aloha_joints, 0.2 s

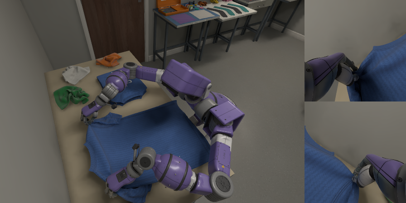R joints 129 49 -77 100 -128 69 -126, 680 -195 899, 26 1 -97, 97 0 26, 0, tips 16 47 121, 19 59 126, 3 54 124, -13 50 122. L joints 128 48 -75 100 51 -71 53, 681 193 900, 26 0 -97, -97 0 -26, 0, tips 16 -47 121, 24 -58 126, 4 -54 124, -13 -49 121. Torso joints 220. Base. Camera 667 476 1697, -34 -59 -73, -88 48 2
[2.228, 0.846, -1.311, 1.739, 0.892, -1.235, 0.927, 0.00, 0.016, -0.047, 0.121, 0.024, -0.058, 0.126, 0.004, -0.054, 0.124, -0.013, -0.049, 0.121, 2.251, 0.859, -1.345, 1.741, -2.232, 1.212, -2.206, 0.00, 0.016, 0.047, 0.121, 0.019, 0.059, 0.126, 0.003, 0.054, 0.124, -0.013, 0.050, 0.122, 0.220, 0.000, 0.000, 0.000]

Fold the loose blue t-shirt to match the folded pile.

[2.220, 0.809, -1.315, 1.665, 0.895, -1.210, 0.898, 0.00, 0.020, -0.075, 0.104, 0.019, -0.033, 0.114, 0.005, -0.045, 0.120, -0.013, -0.049, 0.121, 2.242, 0.825, -1.352, 1.671, -2.239, 1.185, -2.233, 0.00, 0.020, 0.075, 0.104, 0.020, 0.034, 0.115, 0.005, 0.045, 0.119, -0.012, 0.050, 0.122, 0.220, 0.000, 0.000, 0.000]
